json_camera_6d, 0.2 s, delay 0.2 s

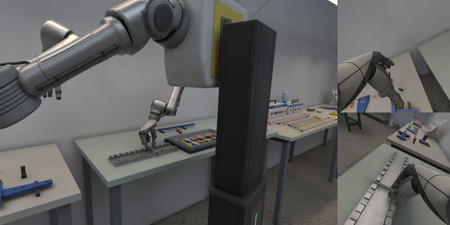R -94 185 1099, 21 98 5, -81 20 -55, 0, tips 17 41 135, 17 67 136, 7 48 75, -10 44 66. L -439 -66 788, -1 98 18, 77 13 -63, 104, tips 9 10 133, 25 -112 135, 6 -113 135, -11 -113 131. Base. Camera 1261, 2 -98 -18
{"right": {"position": [-0.094, 0.185, 1.099], "rotation": [0.549, -0.076, -0.832, -0.810, 0.197, -0.553], "gripper": 0.000, "thumb": [0.017, 0.041, 0.135], "index": [0.017, 0.067, 0.136], "middle": [0.007, 0.048, 0.075], "ring": [-0.010, 0.044, 0.066]}, "left": {"position": [-0.439, -0.066, 0.788], "rotation": [0.643, -0.132, 0.754, 0.766, 0.128, -0.630], "gripper": 0.104, "thumb": [0.009, 0.010, 0.133], "index": [0.025, -0.112, 0.135], "middle": [0.006, -0.113, 0.135], "ring": [-0.011, -0.113, 0.131]}, "base": [0.000, 0.000, 0.000]}

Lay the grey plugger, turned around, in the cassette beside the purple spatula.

{"right": {"position": [-0.094, 0.185, 1.099], "rotation": [0.549, -0.076, -0.832, -0.810, 0.198, -0.553], "gripper": 0.005, "thumb": [0.016, 0.038, 0.135], "index": [0.016, 0.068, 0.136], "middle": [0.007, 0.048, 0.075], "ring": [-0.010, 0.044, 0.066]}, "left": {"position": [-0.439, -0.066, 0.789], "rotation": [0.643, -0.132, 0.754, 0.765, 0.129, -0.630], "gripper": 0.104, "thumb": [0.009, 0.010, 0.133], "index": [0.025, -0.112, 0.135], "middle": [0.006, -0.113, 0.135], "ring": [-0.011, -0.113, 0.131]}, "base": [0.000, 0.000, 0.000]}
